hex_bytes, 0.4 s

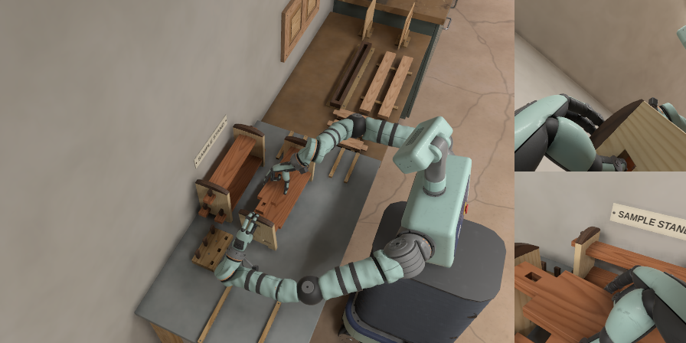R 28 1360 955, -25 83 -49, -89 0 45, 45, tips 11 1 105, 11 78 105, 5 38 52. L -41 1347 818, 49 -5 87, 3 100 5, 37, tips 14 -13 104, 19 -62 105, 3 -63 105. Base. Camera 2363, -2 80 60, 100 3 0

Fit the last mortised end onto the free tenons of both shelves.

800800800800800800A0C8008008008008008008008008007F5809879800800800B887EC7F7802800800800800800800800800800
